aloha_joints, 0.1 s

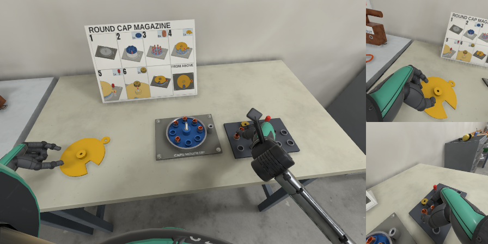R joints 8 32 -40 123 -16 -70 114, 468 -93 75, 51 49 -71, 70 -72 0, 4, tips 14 32 124, 16 58 126, 7 44 64, -10 41 57, -21 40 52. L joints -64 20 48 124 90 -30 14, 248 457 64, 50 -51 -70, -71 -71 1, 27, tips 15 -18 125, 15 -76 126, 6 -43 74, -10 -40 66, -21 -39 60. Torso joints 341. Base. Head 13 49. Camera 93 18 532, 61 15 -78, 23 -97 -1
[-1.112, 0.356, 0.837, 2.163, 1.563, -0.522, 0.236, 0.28, 0.015, -0.018, 0.125, 0.015, -0.076, 0.126, 0.006, -0.043, 0.074, -0.010, -0.040, 0.066, -0.021, -0.039, 0.060, 0.136, 0.559, -0.693, 2.147, -0.274, -1.214, 1.991, 0.04, 0.014, 0.032, 0.124, 0.016, 0.058, 0.126, 0.007, 0.044, 0.064, -0.010, 0.041, 0.057, -0.021, 0.040, 0.052, 0.341, 0.000, 0.000, 0.000, 0.235, 0.848]

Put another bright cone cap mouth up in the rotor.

[-1.111, 0.356, 0.838, 2.163, 1.563, -0.523, 0.235, 0.28, 0.015, -0.018, 0.125, 0.015, -0.076, 0.126, 0.007, -0.043, 0.074, -0.010, -0.040, 0.066, -0.021, -0.040, 0.060, 0.150, 0.435, -0.801, 2.141, -0.400, -1.307, 2.000, 0.00, 0.017, 0.045, 0.121, 0.018, 0.046, 0.122, 0.007, 0.045, 0.062, -0.011, 0.042, 0.056, -0.021, 0.041, 0.052, 0.341, 0.000, 0.000, 0.000, 0.235, 0.848]
